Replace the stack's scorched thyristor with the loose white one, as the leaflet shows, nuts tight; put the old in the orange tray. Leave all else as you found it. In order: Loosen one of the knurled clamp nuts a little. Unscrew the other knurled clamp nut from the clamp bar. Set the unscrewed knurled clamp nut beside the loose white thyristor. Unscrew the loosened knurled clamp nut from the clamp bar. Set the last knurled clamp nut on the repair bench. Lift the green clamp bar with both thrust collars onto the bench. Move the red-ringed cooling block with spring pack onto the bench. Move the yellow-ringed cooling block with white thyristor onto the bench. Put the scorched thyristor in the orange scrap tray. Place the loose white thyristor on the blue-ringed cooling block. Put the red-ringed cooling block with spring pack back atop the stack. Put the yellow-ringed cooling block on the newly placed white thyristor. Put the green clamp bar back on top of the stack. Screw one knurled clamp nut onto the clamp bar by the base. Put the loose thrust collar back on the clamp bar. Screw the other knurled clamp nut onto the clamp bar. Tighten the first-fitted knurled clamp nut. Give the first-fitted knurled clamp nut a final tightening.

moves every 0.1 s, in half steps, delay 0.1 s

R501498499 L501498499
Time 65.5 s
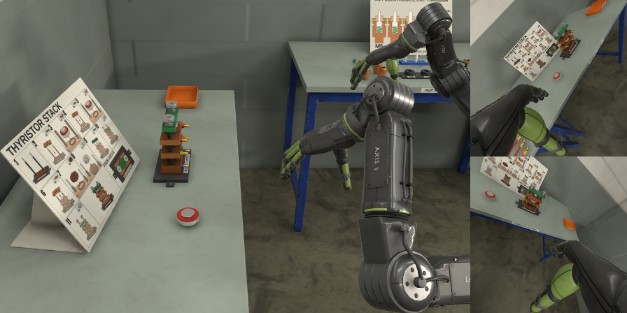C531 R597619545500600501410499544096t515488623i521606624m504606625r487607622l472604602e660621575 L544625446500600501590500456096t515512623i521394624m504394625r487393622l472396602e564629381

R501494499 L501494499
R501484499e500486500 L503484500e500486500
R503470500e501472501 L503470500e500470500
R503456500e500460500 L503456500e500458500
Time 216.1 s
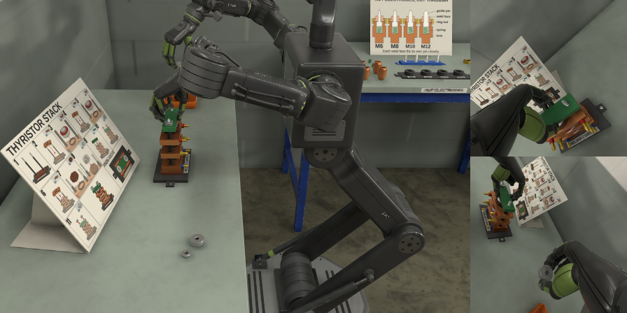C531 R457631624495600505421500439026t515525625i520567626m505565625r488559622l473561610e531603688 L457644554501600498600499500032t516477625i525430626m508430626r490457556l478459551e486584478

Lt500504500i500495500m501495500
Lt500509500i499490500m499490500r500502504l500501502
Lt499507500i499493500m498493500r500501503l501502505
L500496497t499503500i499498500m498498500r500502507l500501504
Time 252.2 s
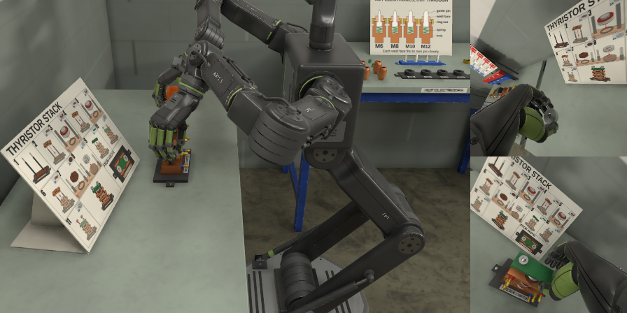C531 R460639556500600493400500500036t515522624i521572625m504572625r488578622l473575610e486579637 L466631481505600494579500561025t515473624i521433625m504434626r488439621l472438609e521594434

R507500548r500493499
R507500551r499491499
R507500548m499493499r500493499
R500502541m499491499r500499500
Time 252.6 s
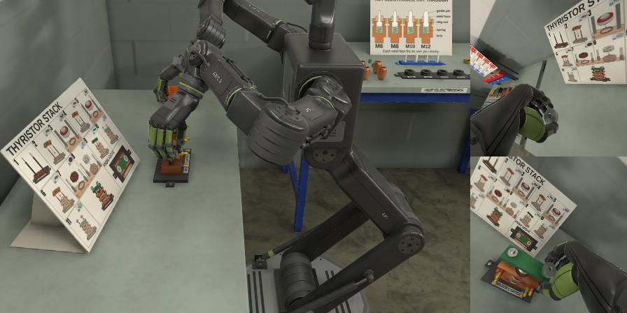C531 R460639565500600492400500500041t515522624i522579626m504576626r487571621l473575610e489580646 L466631482505600494579500561025t515473624i521433625m504434626r488439621l472438609e521594434

R487502529i499491500m500493499r500502500
R474500511i499490499m500499500
R465498492m500502500e493500487
R471500475i500500499
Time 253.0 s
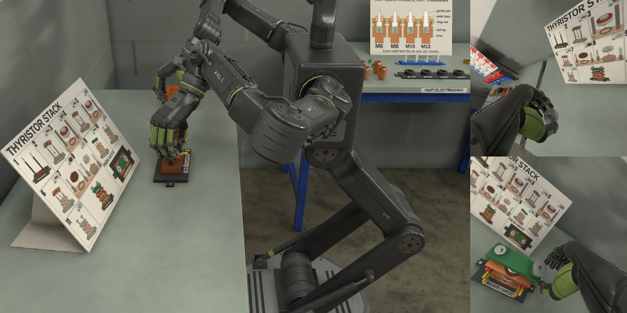C531 R456639568500600492400500500034t515522624i521570625m504570625r487573621l473575610e490582649 L466631482504600494579500561025t515473624i521433625m504434626r488439621l472438609e521594434

R487498463i500502500
R501498455i500503501
R507498452t508510500
R518498461t506512499
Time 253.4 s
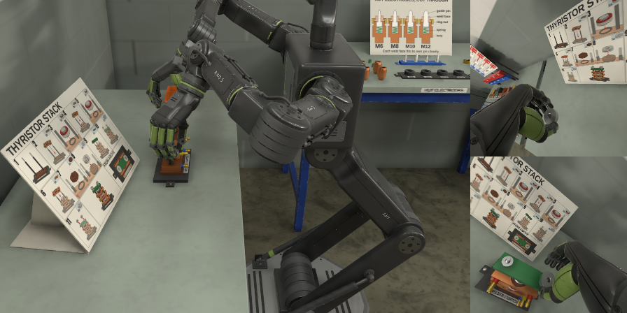C531 R454639559500600493400500500039t514519625i521572626m504572625r487573621l473575610e486580639 L466631482505600494579500561025t515473624i521433625m504434626r488439621l472438609e521594434

R536498474t502505499
R541498494t499500500
R526498519t499498500
R513498537
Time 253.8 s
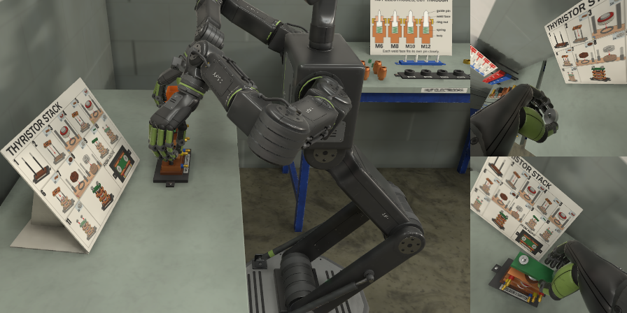C531 R460639556500600493400500500034t516523624i521573626m504572625r488577622l473575610e486579636 L466631481505600494579500561025t515473624i521433625m504434626r488439621l472438609e521594434

R507500548r500493500
R507500551t499499500r500491499
R507500548m500492499r500493499
R499502540i500496499m500491498r500499500
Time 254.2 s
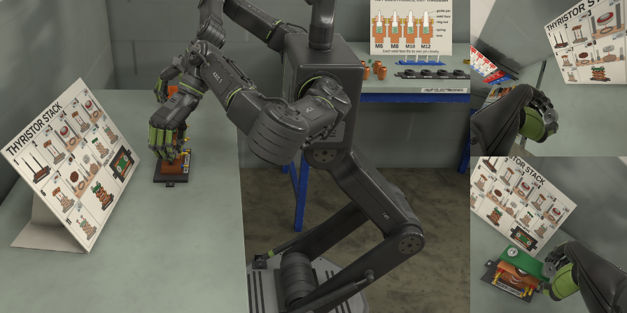C531 R460639565500600492400500500041t515522624i522580626m504576626r488571621l473575610e489580646 L466631482505600494579500561025t515473624i521433625m504434626r488439621l472438609e521594434

R485502528i499491499m500493499r500502500
R474500511i499490498m500499500e501502504
R468498492m500502500
R474498475i500501500m500503500
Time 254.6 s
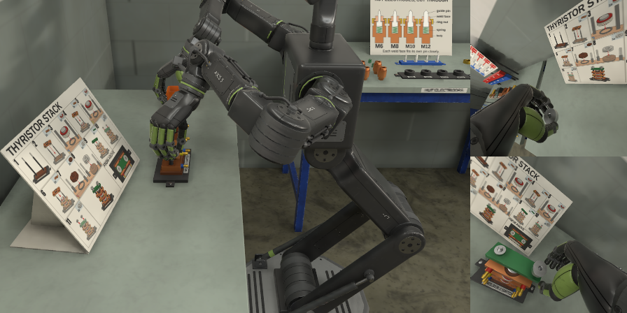C531 R455639568500600493400500500034t515521624i521569624m504571625r487572621l473575610e490581648 L466631482504600494579500561025t515473624i521433625m504434626r488439621l472438609e521594434

R487500463
R500498456t504505500
R507498452t508509500
R519498459t507512499
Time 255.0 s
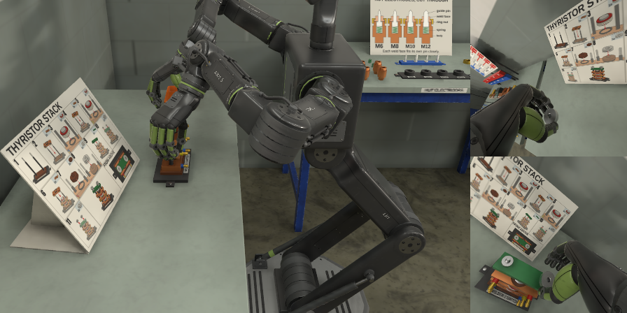C531 R454639559500600493400500500039t514518624i521572625m504573625r487573621l473575610e486580639 L466631482505600494579500561025t515473624i521433625m504434626r488439621l472438609e521594434

R536498471t503505500
R540496495t499500500 Lt504473490m501512495
R528498520
R512500538r500498500
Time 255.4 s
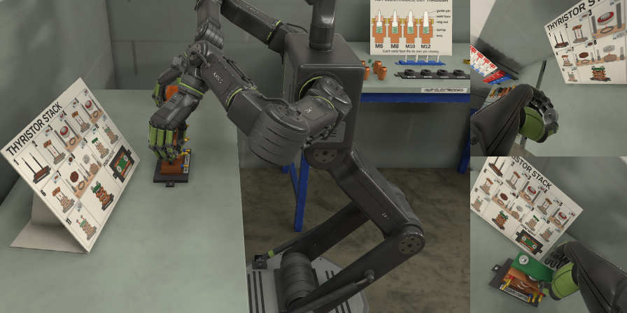C531 R460639556500600492400500500035t516522624i521572625m504573625r488579622l473575610e486579637 L466631481505600494579500561025t517473624i521433625m504434625r488439621l472438609e521594434

R506500547r499493499
R503500547504502499500t500499500r500491499 Lt501473491m501511496
R499500542513502499500m499493499r500493499
R495500524518502499500m499491499r500499500
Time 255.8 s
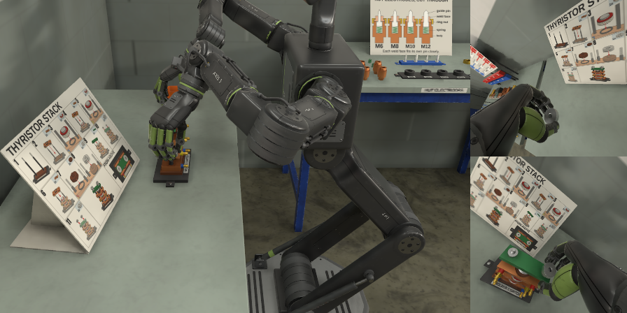C531 R459639565500600496400500500039t515522624i522577626m504575625r488571621l473575610e489579644 L466631482505600494579500561025t517473624i521433625m504434625r488439621l472438609e521594434

R490500498518500499500i499494499r500502500
R489500486516500499500i499494499m500499500
Ri499495499m500502500 Lt500473490
R497498500i500499500
